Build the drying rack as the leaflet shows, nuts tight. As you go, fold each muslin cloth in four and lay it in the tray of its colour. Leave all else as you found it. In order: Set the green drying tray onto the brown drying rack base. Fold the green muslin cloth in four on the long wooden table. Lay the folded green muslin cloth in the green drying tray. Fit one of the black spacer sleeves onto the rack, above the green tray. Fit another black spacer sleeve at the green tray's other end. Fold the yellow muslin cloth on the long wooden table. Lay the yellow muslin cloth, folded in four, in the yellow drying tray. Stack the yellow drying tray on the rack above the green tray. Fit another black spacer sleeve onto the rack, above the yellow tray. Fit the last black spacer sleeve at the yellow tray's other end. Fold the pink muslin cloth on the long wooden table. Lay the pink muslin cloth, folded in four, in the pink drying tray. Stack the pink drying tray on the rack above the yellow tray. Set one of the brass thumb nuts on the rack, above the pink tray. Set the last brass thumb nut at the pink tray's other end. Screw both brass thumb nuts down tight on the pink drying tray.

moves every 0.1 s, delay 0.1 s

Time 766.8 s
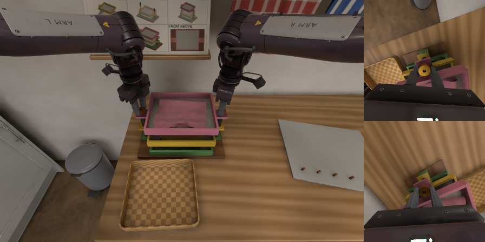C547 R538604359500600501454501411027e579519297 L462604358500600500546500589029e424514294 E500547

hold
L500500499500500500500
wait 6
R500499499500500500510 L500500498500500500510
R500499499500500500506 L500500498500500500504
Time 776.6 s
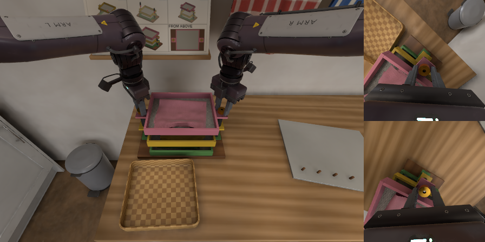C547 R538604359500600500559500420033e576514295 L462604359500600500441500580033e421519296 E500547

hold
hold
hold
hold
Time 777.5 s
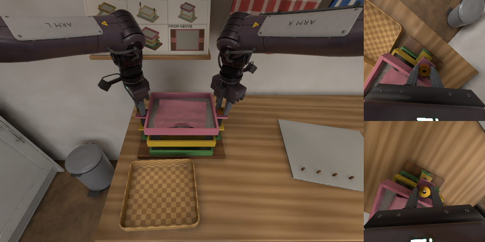C547 R538604359500600500555500417029e576515295 L462604359500600500445500583028e422518296 E500547

R499500499500542501500 L500499498500541500500
R499499499500542501500 L500499499500541500500
R499499499500542501500e499505503 L500499499500542500500
R499499499500542500500e497501502 L500499499501541500500e504499501
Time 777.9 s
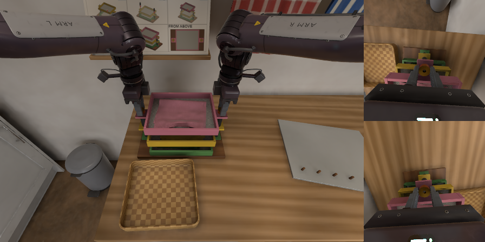C547 R538604359500600500499500400029e579519297 L462604358500600500501500600027e423515295 E500547

R499499499500539500500e496501502 L500499499501538500500e501504503
R499499500501524500500 L500499499500524500500
R499499500501509500500
hold
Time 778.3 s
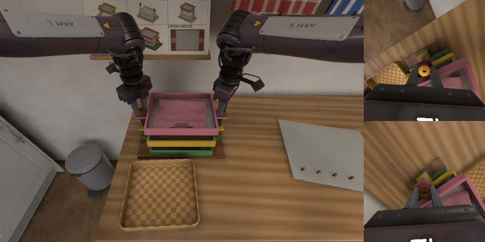C547 R538604359500600500443500418029e578519297 L462605359500600500557500582027e424515295 E500547

hold
R499499500500500501510 L500499499500500500510
R499499500500500501504 L500499499500500500506
hold
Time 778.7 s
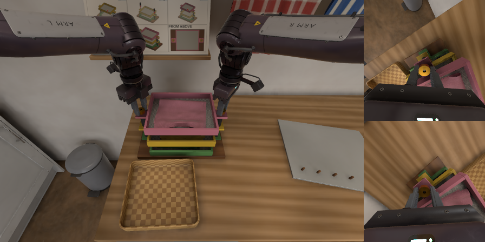C547 R538604359500600500442500419029e578520297 L462605359500600500558500581027e424515295 E500547

R500499499501500500500
hold
hold
R500500498500497500500 L500499498500497500500
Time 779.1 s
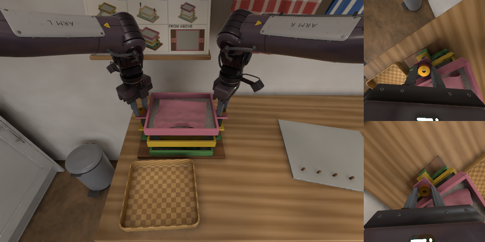C547 R538604359500600501442501419033e579520297 L462605359500600500558500581033e424515294 E500547

R500500498500482500500 L500499498500483500500
R500500498500467500500e491493499 L499500498500467500500
R500499499500460500500 L499500499500460500500
R500498499500459500500 L499499499500459500500
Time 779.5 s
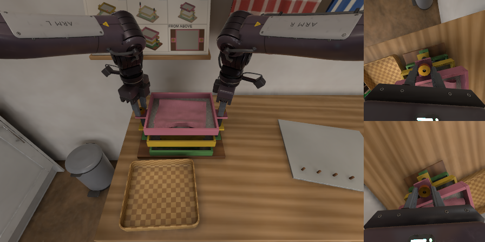C547 R538604359500600500472500404033e578518296 L462604358500600500528500596033e423516295 E500547

R500499499500459500500 L500499498500459500500
R500500498501459499500e494498501 L501500498500459500500e501504503
R500499498501459500500 L500500499500459500500e503500501
R500499499500462500500e497503503 L500499499500461500500e504501502
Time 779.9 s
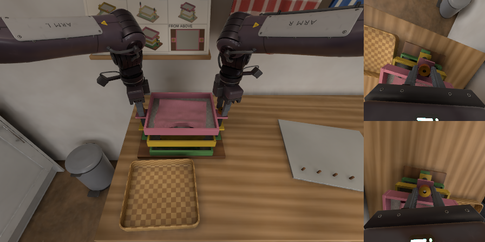C547 R537604359500600501534501406033e576515295 L462604358500600500466500594033e421520296 E500547

R500499499500476500500 L500499498500476500500
L500499499500492500500
hold
R500499498500500500484 L500500498500500500484
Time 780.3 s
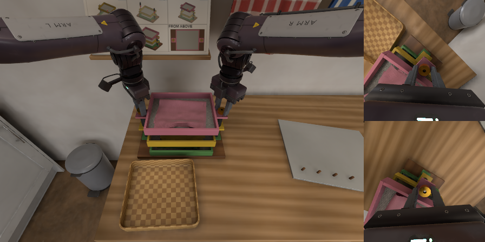C547 R538604359500600500560501420033e576515295 L462604358500600500440500580033e421520296 E500547

hold
hold
L500499499
hold
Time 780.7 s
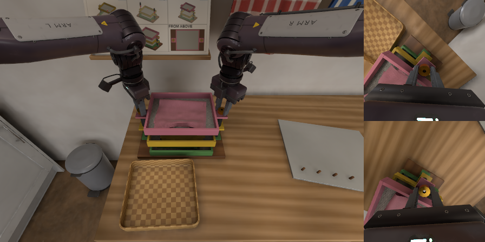C547 R538604359500600500560500420029e576515295 L462604358500600500440500580029e421520296 E500547

hold
R500500499500503500500 L500499499500503500500
R500500499500518500500 L500499499500518500500
R500500499500533500500 L500499499500533500500e507493498
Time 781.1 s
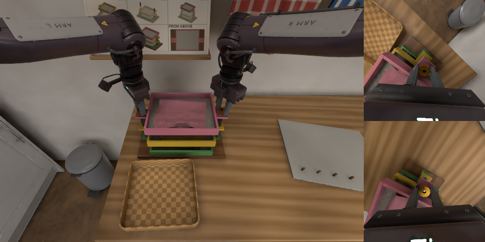C547 R538604359500600500555500417028e576515295 L462604359500600500445500583029e421520296 E500547

R500500499501540500500 L500499499500540500500
R500499499500541500500 L500499499500541500500
R500499499500541500500e500507504 L500499499500541500500
R500499499500541501500e498502502 L500499499500541500500e505497500
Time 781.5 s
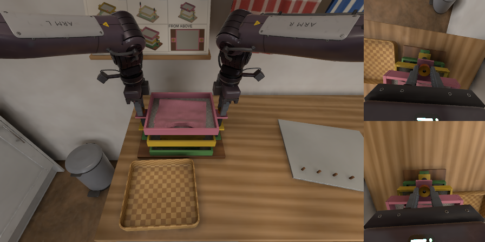C547 R538604359500600500499500400027e578519297 L462604359500600500501500600029e423516295 E500547

R500499499500541501500 L500499499501542500500
R500499499500539500500e497501502 L500499499501539500500e502502502
R500499499500524500500 L500499499500524500500
R500499499500508500500
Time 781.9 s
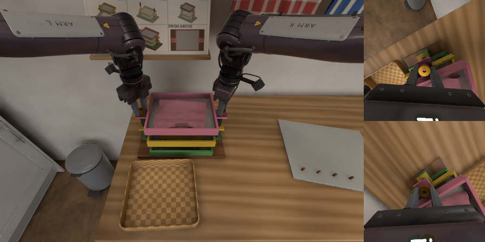C547 R538605359500600500444500417027e579520297 L462605358500600500556500583029e424515295 E500547

hold
hold
R500499499500500500510 L500499499500500500510
R500499499500500500506 L500499499500500500504
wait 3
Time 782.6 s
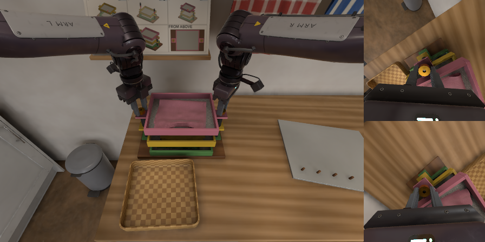C547 R538605359500600500442500419031e579519297 L462605359500600500558500581029e424515295 E500547

hold
R500500499500491500500 L500499499501490500500
R500500499500474500500e493495499 L500499498500474500500
R500499498501462500500 L500500498500463500500
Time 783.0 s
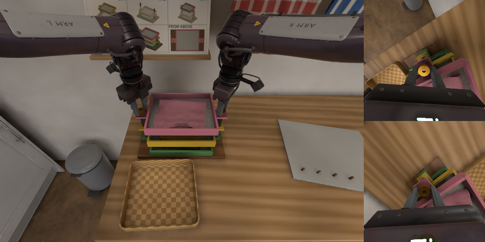C547 R538605359500600500446500416033e578519297 L462605359500600500553499585033e423515295 E500547

R500499498501459500500 L500499498500459500500
R500499498500459500500 L500499498500459500500
R500499498500459499500 L500500498500459500500e502504503
R500499499500459500500e494498501 L499500499500459500500
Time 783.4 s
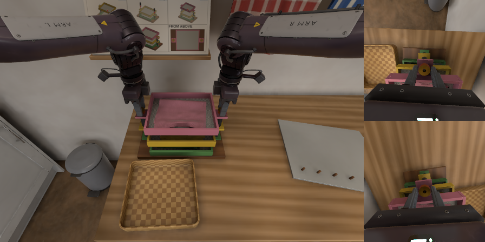C547 R538604359500600500503500400033e577515295 L462604358500600500497500600033e421519296 E500547

R500499499500459500500e498504503 L500499498500459500500e504502502
R501500499500468500500 L500500498500468499500e505499501
R500500498500485500500 L500499499500485499500
R500499498 L500499499500496500500
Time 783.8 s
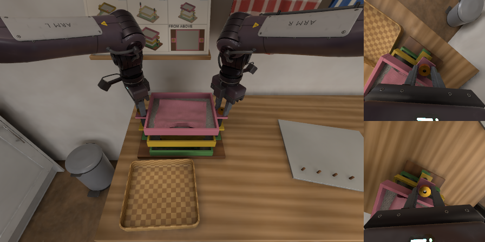C547 R538604359500600500557500418033e576514295 L462604358500600500443500582033e421519296 E500547

hold
R500499499500500500484 L500499498500500500484
hold
hold
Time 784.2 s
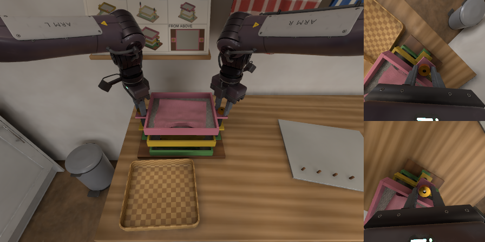C547 R538604359500600500560500420033e576514295 L462604358500600500440500580033e421519296 E500547

hold
hold
R500499499501500500500
R500499499501510500500 L500500499500510500500
